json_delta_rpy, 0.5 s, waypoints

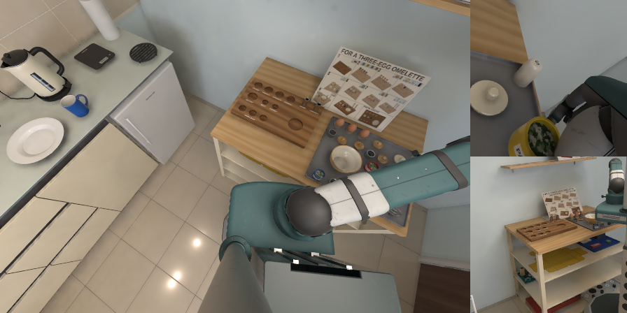R 327 -638 932, 0 0 -100, 37 -93 0, 29, tips 15 15 124, 15 74 125, 6 44 64. Base. Camera -2 178 1722, 39 4 -92, 10 -100 0

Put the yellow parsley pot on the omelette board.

{"arm": {"position": {"x": 68.9, "y": 95.6, "z": 20.2}, "rotation": {"roll": 0.3, "pitch": 0.1, "yaw": 8.9}, "grip": 0.15, "thumb": {"thumb_x": 1.0, "thumb_y": 14.7, "thumb_z": -2.0}, "index": {"index_x": 1.8, "index_y": -13.7, "index_z": -2.8}, "middle": {"middle_x": 0.0, "middle_y": 1.0, "middle_z": -1.6}}, "base": {"forward": 0.1, "left": 0.0, "turn_left": 0.0}}
